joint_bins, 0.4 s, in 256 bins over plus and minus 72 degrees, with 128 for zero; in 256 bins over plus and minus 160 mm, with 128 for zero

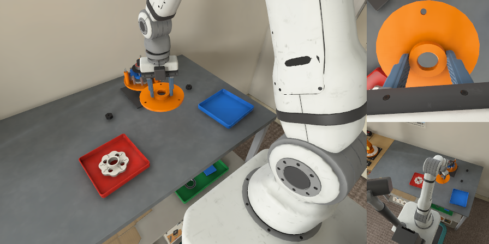R joints -1 25 117 0 38 31, 520 9 125, 0 0 -100, -50 -87 0, 53. Torso joints 481. Base. Camera 44 282 541, 55 -43 -72, -61 -80 0

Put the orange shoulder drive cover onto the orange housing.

130 133 97 128 154 126 99 128 128 128 128
